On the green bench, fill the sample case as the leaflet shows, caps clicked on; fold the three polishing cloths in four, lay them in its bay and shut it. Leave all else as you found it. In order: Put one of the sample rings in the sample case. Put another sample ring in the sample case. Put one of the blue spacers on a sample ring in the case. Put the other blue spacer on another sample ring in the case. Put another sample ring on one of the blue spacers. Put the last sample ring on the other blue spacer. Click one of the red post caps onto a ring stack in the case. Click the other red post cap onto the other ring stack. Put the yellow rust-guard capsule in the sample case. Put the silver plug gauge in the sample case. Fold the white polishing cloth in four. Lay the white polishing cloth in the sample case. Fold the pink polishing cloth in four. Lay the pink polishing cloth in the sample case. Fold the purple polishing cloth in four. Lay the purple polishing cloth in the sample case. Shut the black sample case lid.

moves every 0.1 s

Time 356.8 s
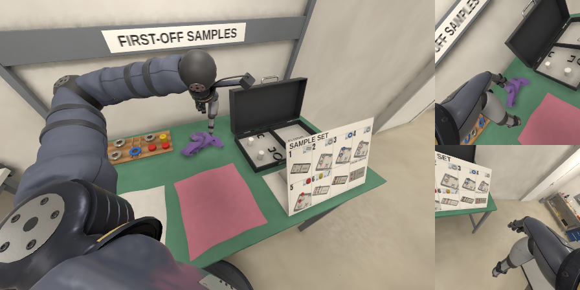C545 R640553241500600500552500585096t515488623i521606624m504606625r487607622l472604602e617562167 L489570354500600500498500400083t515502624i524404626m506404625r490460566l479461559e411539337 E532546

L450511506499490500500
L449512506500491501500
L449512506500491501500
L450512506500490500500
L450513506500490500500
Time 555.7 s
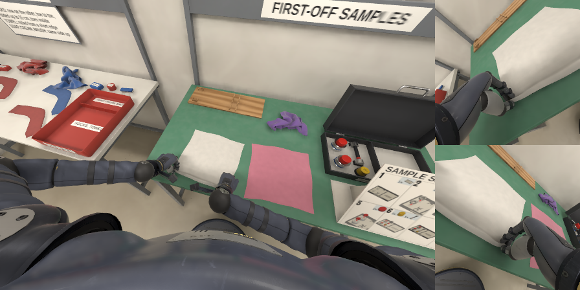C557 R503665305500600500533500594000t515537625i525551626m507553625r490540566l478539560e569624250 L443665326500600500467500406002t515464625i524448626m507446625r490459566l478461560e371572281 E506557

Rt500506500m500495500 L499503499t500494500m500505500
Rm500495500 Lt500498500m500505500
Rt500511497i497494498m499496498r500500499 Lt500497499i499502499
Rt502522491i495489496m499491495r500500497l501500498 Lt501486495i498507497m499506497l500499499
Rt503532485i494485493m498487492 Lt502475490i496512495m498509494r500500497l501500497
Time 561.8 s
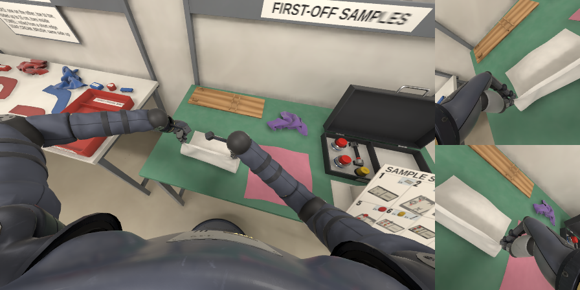C557 R514640332494598483533518593000t515543624i524548625m506544623r490543556l478542551e569617271 L454641354494598483467482407000t516460625i527451625m506453624r489457556l478458551e382562301 E506557

R506504513498500501500 L506503513498500501500
R507506516498500501500 L507504517498500501500
R509507519498500501500 L508506519498500501500e515499514
R509508519498500501500 L509508520497500501500
R508510519498500501500 L508510520497500501500
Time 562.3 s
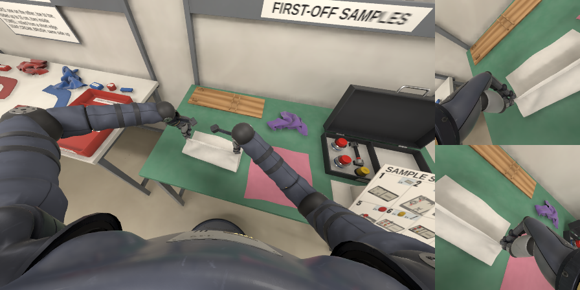C557 R518644341493598479533522592000t515544624i524548625m506544623r490543556l478542551e569615274 L457644362492597479468477408000t516460625i527451625m506453625r489457556l478458551e390562308 E506557

R508511519498500501500e505492511 L508511520498500501500
R508513518498500501500e509489514 L507512519498500501500
R508514517498500501500e506491511 L507514518498500501500
R507515516498500501500e501495508 L507515516498500501500
R506516515498500501500 L506517515498500500500
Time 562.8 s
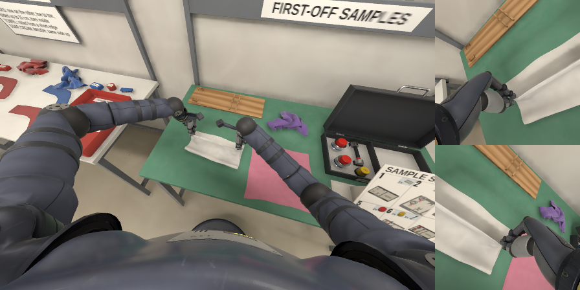C557 R521651351491596475532527591000t515544624i524548625m506544623r490543556l478542551e571611280 L461651372491596474468472409000t516460625i527451625m506453625r489457556l478458551e401566314 E506557

R506518513498500501500 L505518514498500500500
R505519512498500501500 L505519512499500501500
R504518509 L504518509499500501500
R503515506499500500500 L502516506499500501500
R502512503 L501512504
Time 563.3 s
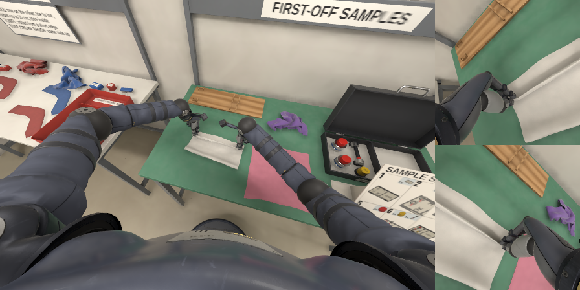C557 R524660356490595471532530590000t515544624i524548625m506544623r490543556l478542551e569610282 L464660378490595470468469410000t516460625i527451625m506453625r489457556l478458551e411572317 E506557

R501509501 L501508502500500500500
R500505500500500500500 L500504501
hold
hold
hold
R501500501
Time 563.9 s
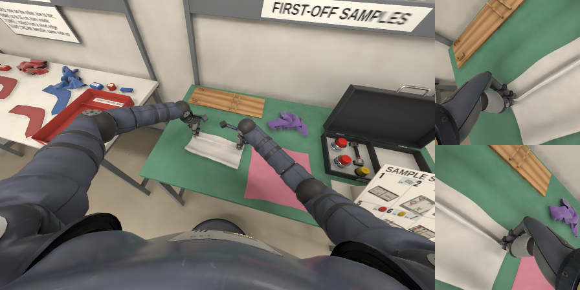C557 R524663357490595471532531590000t515544624i524548625m506544623r490543556l478542551e568610282 L464663379490595470468469410000t516460625i527451625m506453625r489457556l478458551e412574317 E506557

R502501503
R502501504 L499501501
R502500503
R503500503
R503501503 L499501500
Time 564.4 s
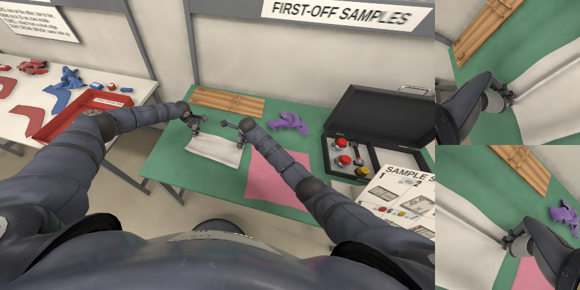C557 R525663359490595471532531590000t515544624i524548625m506544623r490543556l478542551e568609283 L464663379490595470468469410000t516460625i527451625m506453625r489457556l478458551e413574317 E506557

hold
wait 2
Rt503523489i497491496m499495496r500500501l500500501 Lt502473488i493511495m499508494r500500501
Rt501505497i499502500m500508501r500498503l501498504 Lt501491495i496500499m500495498r500501504l501502502
Rt500485500i501518502m501519503r500497508l501498506 Lt499512499i498484501m500482501r501502509l500501504
Rt500480502i499521500m501523503r500498505 Lt498520500i498480499m499480501r500501506l501502505
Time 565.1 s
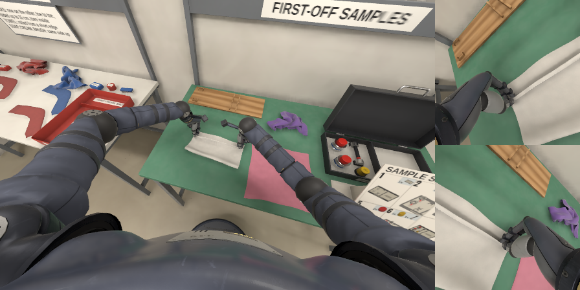C557 R525663359490595471532531590000t516544623i525555626m505550623r490541559l479540554e568609283 L463663379490595470468469410000t517459623i525446626m507447623r490459560l478460553e413574317 E506557

Rt499474502i499519499m501518502 Lt498523501i498480499m499479502l500501504
Rt499485500i499511498m500512500r500500502l500500502 Lt499513500i499488499m499489500r500500502l500500502
Rt500494500m500506500 Lt500504500i500496500m499496500r500501503l500500502
Ri499503500r500500502l500500502
Rr500500502 Lt500499500
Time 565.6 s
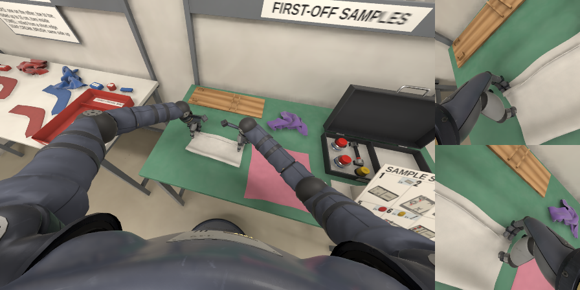C557 R525663359490595471532531590036t515521624i524573625m506571625r490541564l478540558e568609283 L463663379490595470468469410037t515479624i524427625m506428625r490460565l478460557e413574317 E506557

Rr500500502 Li500501500l501500502
Rm500502501l500499501
hold
Ri500500501
hold
Ri501500500m500502500l501500500
R500499500i501500500 L500498501
R501497501m500502500 L501495501
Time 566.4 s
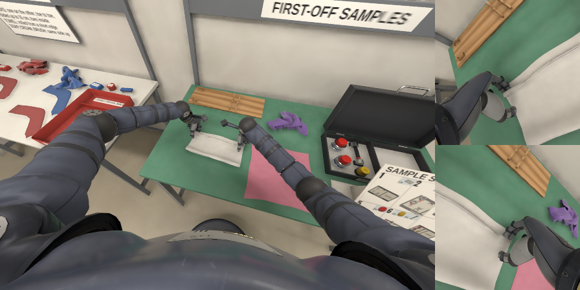C557 R525663359490595471532531590036t515522625i524573626m506573625r490541566l479539560e568609283 L463663379490595470468469410035t515479624i524428625m506428625r490460566l479461559e413574317 E506557

R501494502 L501493502
R501492504i500499500m500499500 L501493504
R501493505m500499500 L501494505
R501495505 L502495506
R501497504 L501497505
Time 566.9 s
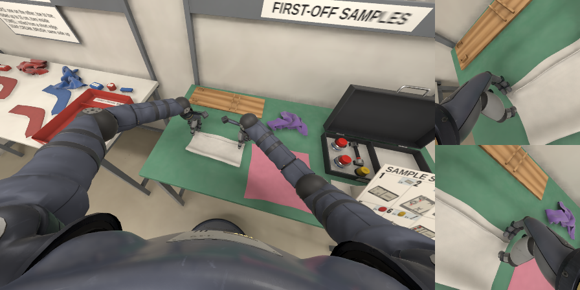C557 R526660361490595471532531590036t515522625i524572626m506572625r490541566l479539560e568608285 L464660381490595470468469410035t515479624i524428625m506428625r490460566l479461559e413573318 E506557

L501498502
hold
hold
hold
hold
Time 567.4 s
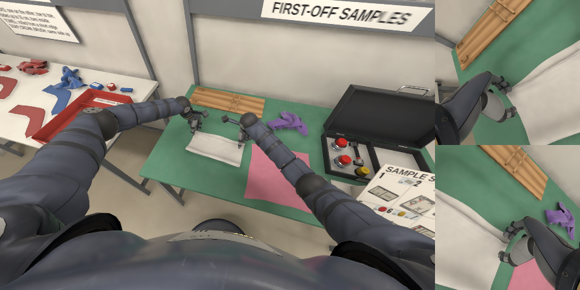C557 R526659361490595471532531590036t515522625i524572626m506572625r490541566l479539560e568608285 L464659382490595470468469410035t515479624i524428625m506428625r490460566l479461559e414573318 E506557

hold
hold
B502500500
B511500500
B525500500
B538500500
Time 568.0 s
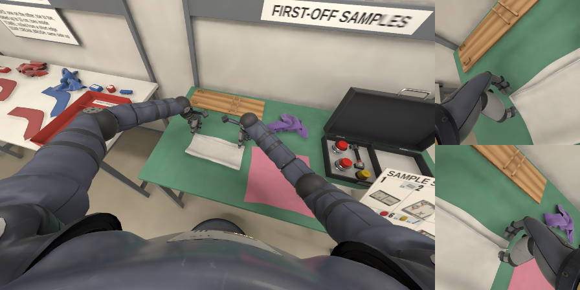C556 R526659362490595472532530590036t515522625i524572626m506572625r490541566l479539560e568608286 L464659383490595471468469410035t515479624i524428625m506428625r490460566l479461559e414573318 E506557

B544500500
B542500500
B531500500
B515500500
hold
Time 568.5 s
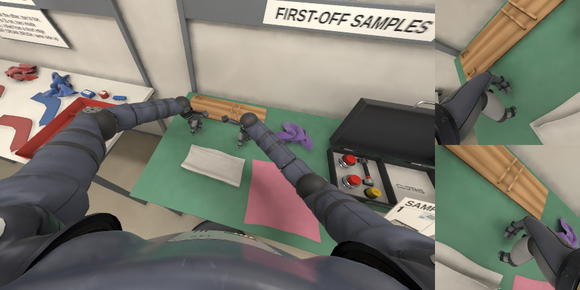C557 R526660359490595470532532589036t515522625i524572626m506572625r490541566l479539560e568608281 L464661379490595469468468411035t515479624i524428625m506428625r490460566l479461559e413573314 E506557

hold
hold
hold
hold
hold
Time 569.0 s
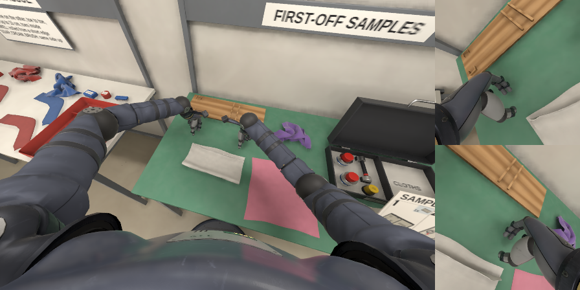C557 R526659362490595471532531590036t515522625i524572626m506572625r490541566l479539560e568608286 L464659382490595470468469410035t515479624i524428625m506428625r490460566l479461559e414573318 E506557

hold
R500498498
hold
hold
R501499498501498500500 L500500500500503500500
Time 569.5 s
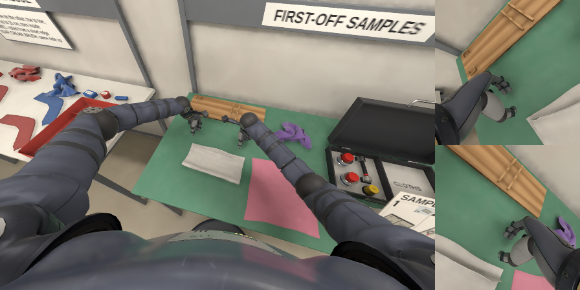C557 R526659362490595471531530590036t515522625i524572626m506572625r490541566l479539560e568608286 L464659382490595471468469411035t515479624i524428625m506428625r490460566l479461559e414573319 E506557

R502497494501494500500 L499499498501506499500
R502493488502491500500 L499496494502509498500
R502489483503489500500 L498494490502512498500
R503488481503488500500 L498494489503515498500
R504489481503486500500 L498495490503516497500
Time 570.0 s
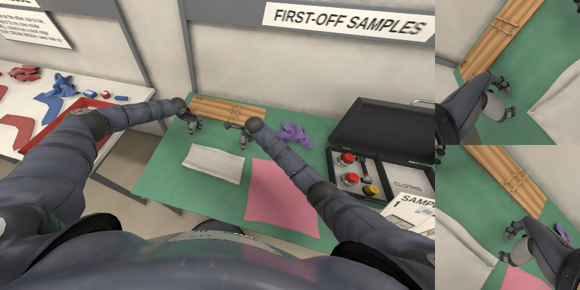C557 R528654354496597475514526596036t515522625i524572626m506572625r490541566l479539560e576609281 L463657378487597477448474419035t515479624i524428625m506428625r490460566l479461559e408572317 E506557

R503490481504485500500 L498497490502517497500
R503490481504485500500 L498497490503517497500
R502492481504485500500 L497497490503517497500
R501494481504486500500 L498496490503516497500
R500497481503486500500 L498497490503516497500
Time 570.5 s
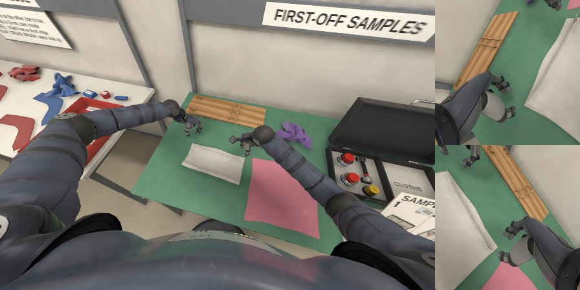C557 R529650344502598482487518598036t515522625i524572626m506572625r490541566l479539560e587609272 L462655373486598487424481438035t515479624i524428625m506428625r490460566l479461559e400572312 E506557

R500499482503485501500 L497499490503517498500e491499495
R500500482503485502500 L498500491502517498500e493499496
R500500483502485502500 L498499491502517497500
R500500482502485502500 L498499491502517497500
R500500482502485502500 L497500491501517497500
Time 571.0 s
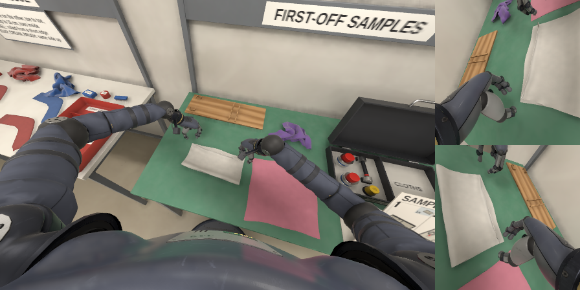C557 R529650334504599488459512590036t515522625i524572626m506572625r490541566l479539560e596607265 L461655368488599496407488464035t515479624i524428625m506428625r490460566l479461559e396573309 E506557

R500500482502485502500 L497502492500517497500
R499500483502485502500 L498502492500517497500
R499500483503485502500 L499503492500517496500
R499500483503486502500 L498503493500517497500
R499500483502485502500 L497504492500517497500
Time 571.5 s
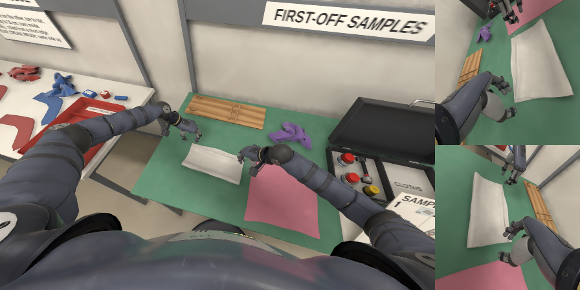C557 R528650325503600494435506576036t515522625i524572626m506572625r490541566l479539560e604604259 L460656364493600499400493495035t515479624i524428625m506428625r490460566l479461559e396577308 E506557

R499500483502485502500 L498504492500517497500
R498500484502485502500 L498505492500517497500
R497501483502485502500 L499505493500517497500e508503503
R497500484502485502500 L498506494500516497500
R497500484502486502500 L499507494500516497500
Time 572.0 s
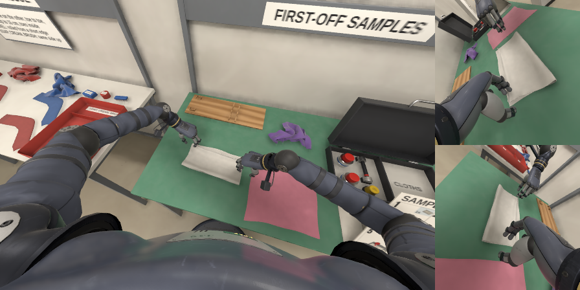C557 R527650317501600499416501555036t515522625i524572626m506572625r490541566l479539560e610599256 L459659360500600500404500526035t515479624i524428625m506428625r490460566l479461559e400580308 E506557

R497500489501490501500 L506510493500511498500
R497500495500495500500 L514512492
R497501498500497500500 L520509491
R497501499500497500500 L521504491
R497501499500498500500 L523500490
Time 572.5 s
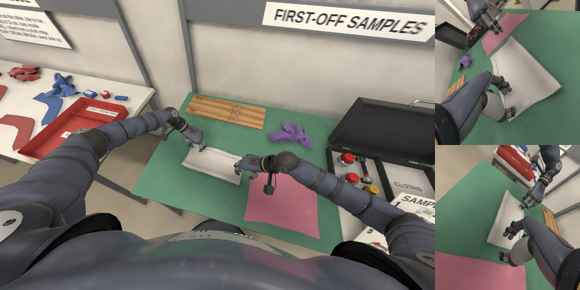C557 R525650314500600500411500546036t515522625i524572626m506572625r490541566l479539560e611598257 L468663356501600500406501533035t515479624i524428625m506428625r490460566l479461559e404583309 E506557

R497502499500498500500 L523500490e506499504
R497502498500497500500 L523500490
R497502499500497500500 L523500491
R497503499500498500500 L523500491
R497503499500498500500 L523499491
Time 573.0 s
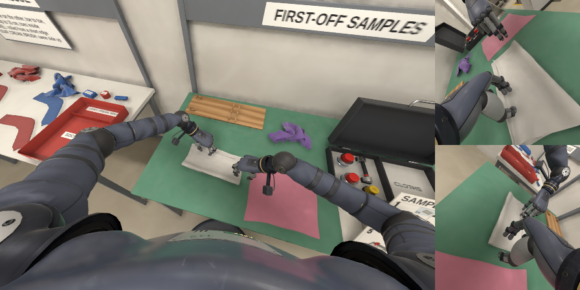C557 R524652314500600500409500542036t515522625i524572626m506572625r490541566l479539560e610599258 L481664351501600500406500533035t515479624i524428625m506428625r490460566l479461559e408584310 E506557

R496503498500497501500 L523499491
R496503499500497501500 L524500491
R497504499500498500500 L523500492
R498504499500498500500 L523500492
R497504499500497500500 L523500492e513500506
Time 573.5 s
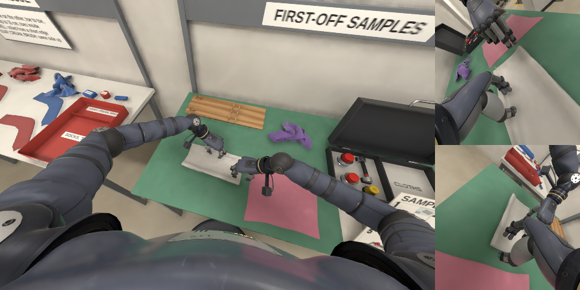C557 R522654313500600500407500538036t515522625i524572626m506572625r490541566l479539560e609599259 L493664346501600500406500533035t515479624i524428625m506428625r490460566l479461559e414586312 E506557

R497503500500497500500 L524500491
R497504500500498500500 L524499493500500500500
R497504499500498500500 L524500492
R497504499500497500500 L524500493
R497504500 L523500493
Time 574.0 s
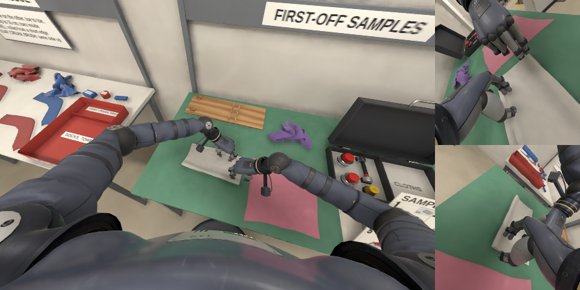C557 R520656313500600500406500533036t515522625i524572626m506572625r490541566l479539560e608600260 L507663342500600500406500533035t515479624i524428625m506428625r490460566l479461559e422586314 E506557

R497505500500499500500 L523500493
R497506500 L524500493
R497507500 L524500493e518499504
R497507499 L524500493
R498506499 L521499495
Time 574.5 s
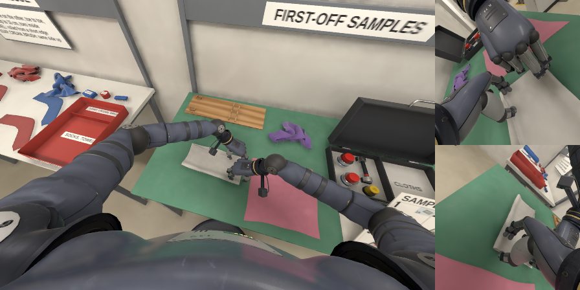C557 R519660313500600500406500533036t515522625i524572626m506572625r490541566l479539560e606602260 L519663339500600500406500533035t515479624i524428625m506428625r490460566l479461559e431587316 E506557

R498505500 L517500495
R498504500 L513500496
R499503500 L510500497
L505499499
hold
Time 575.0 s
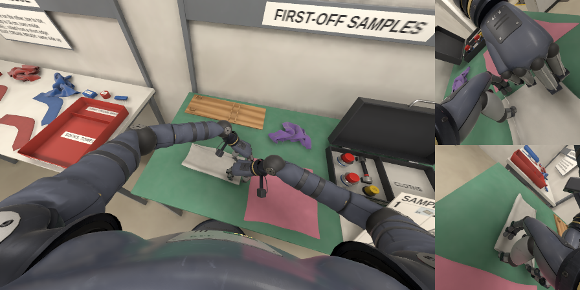C557 R518661313500600500406500533036t515522625i524572626m506572625r490541566l479539560e605603260 L525663337500600500406500533035t515479624i524428625m506428625r490460566l479461559e437587316 E506557

L500500500
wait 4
L501500500
hold
L500499500
hold
hold
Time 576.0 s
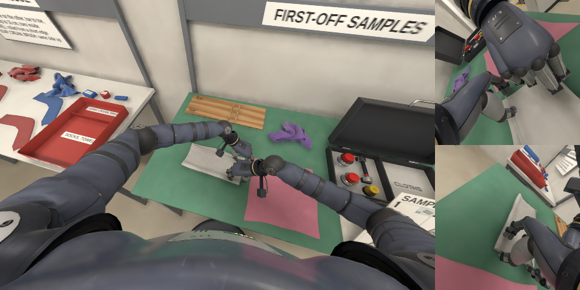C557 R518661313500600500406500533036t515522625i524572626m506572625r490541566l479539560e605603260 L525663337501600500406500533035t515479624i524428625m506428625r490460566l479461559e437587316 E506557

R500502500 L500501501
R500505500 L500504501
R500506501 L500506501
R500505501 L500506501
R500503501 L500505501
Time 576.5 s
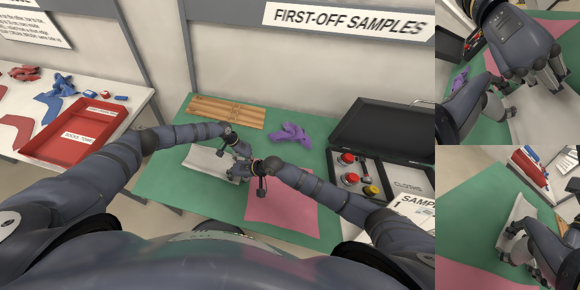C557 R519663313500600500406500533036t515522625i524572626m506572625r490541566l479539560e605603260 L525665338501600500406501533035t515479624i524428625m506428625r490460566l479461559e438588315 E506557

L500505500
L500504500
R500501501 L500503500t500500501
R500502501 Lt500499501
hold
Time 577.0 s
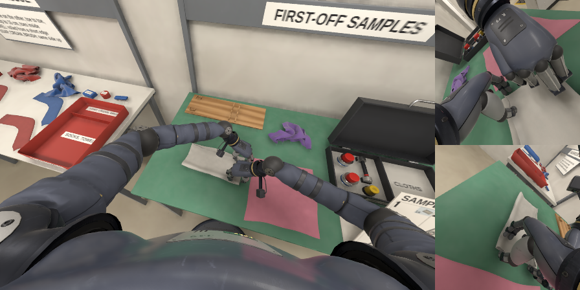C557 R519664313500600500406500533036t515522625i524572626m506572625r490541566l479539560e604603260 L525665338500600500406500533036t516479625i524428625m506428625r490460566l479461559e438588316 E506557

hold
R500501501 L499503499t499499500
R500502501
hold
Lt499499500
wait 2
Rt500506500i500494500m500495500 Lt500494500i500504500m500505500
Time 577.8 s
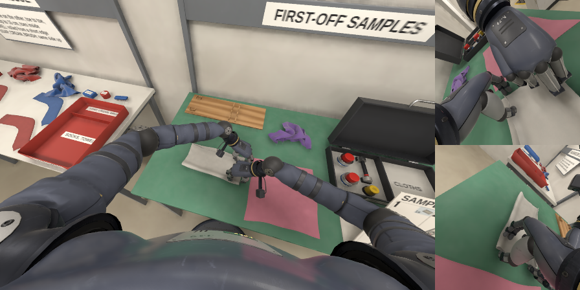C557 R518665313500600500406500533036t515522625i524572626m506572625r490541566l479539560e604604260 L525665338500600500406500533035t515478625i524428625m506428625r490460566l479461559e438588316 E506557

hold
Rt500506500i500494500m500495500 Li500504500m500505500
Rt500505500i500494500m500495500 Lt500494500i500505500m500505500
R501501500t500505500i500494500m500495500 Lt500494500m500505500
R501502500t500505500i500494500m500495500 Lt500494500i500505500m500505500
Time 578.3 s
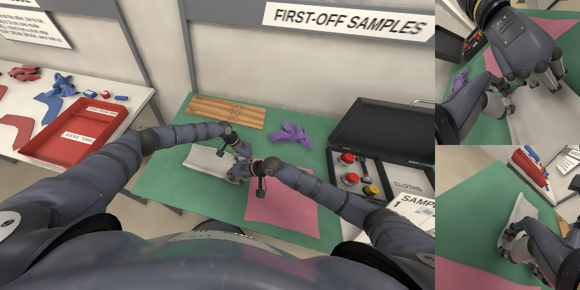C557 R519665313500600500406500533019t515530625i524563626m506565625r490541566l479539560e604604260 L525665338500600501406500533022t514473625i524435625m506436625r490460566l479461559e438588316 E506557

Rt500505500i500493500m500495500 Lt501494499i500505500m500505500
R500503500t499506500i500493500m500495500 Lt501493499i500505500m500505500
Rt499506500i500493500m500495500 Li500505500m500505500
Rt500506499i499492499m500495500 Li500505500m500505500
Rt500507499i499492499m500495500 Lt500495500i500506500m500505500
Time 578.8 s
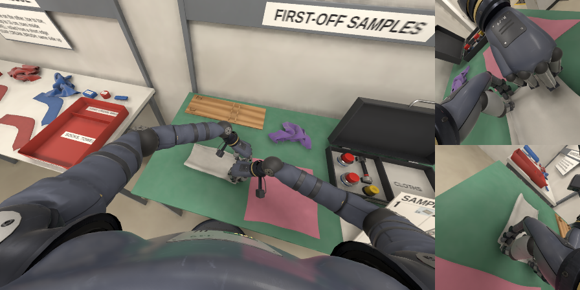C557 R518665314499600500406499533006t514536625i524555626m506558625r490541566l479539560e604604260 L525665338500600500406500533011t515467624i524440626m506442626r490460566l479461559e438588316 E506557

R502502499t501507499i499492498m500495500 L500504500i500506500m500506500
Ri500497499m500495500 Lt500495500i499507500m500506500
Rt501503499i499498499m500494499 L499504500t500499499i499508499m500506499
R500502500m500494499 Li499509498m500507499
Rt501508498i499496499m500497498 L499503500t500491498i499506498m500504498
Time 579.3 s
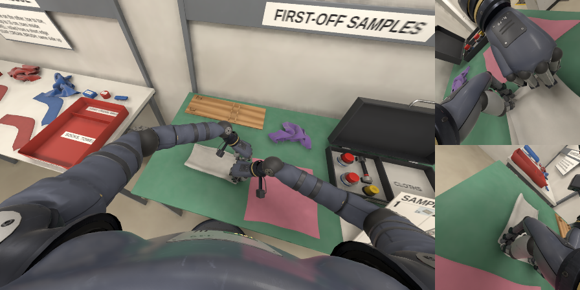C557 R519665314499600501406499533000t514538625i524551626m506553626r490541566l479539560e604604260 L526665338501600500406501533003t515466625i524448626m506448626r490460566l479461559e438588316 E506557

Rt502519494i498491497m499493496r500500498l500500498 Lt501480494i497509496m499508495r500500498l500500498
Rt504529488i496487494m499489493r500500497 Lt503470488i496511494m499512492r500500497
Rt504531485i495485493m498486492l501500497 L499504501t504468486i496512494m498514491l501500497
Rr500500497 L499503501t504472487m500514492r500500497
Rr500500497l501501497 Lr500500497l501499498
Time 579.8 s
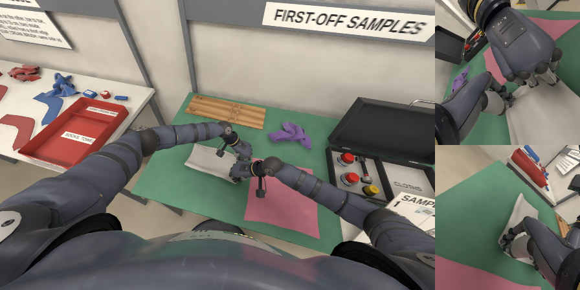C557 R519665314500600501406499533000t515540625i524549625m509552625r490540563l479539557e604604260 L526665338501600500406501533000t514460624i523457623m504449625r490460563l479461557e438588316 E506557

Rt503530486 L499504500i496506497l500500498
Ri495487494r500500497l500500498 Lt503472488r500500497l500500498
Rl500500498 Li496507496l500500498
R501503500r500501497l500500498 Li497511495m498515492r500499497l500499498
Rl500501498 Lr500499497l500499498
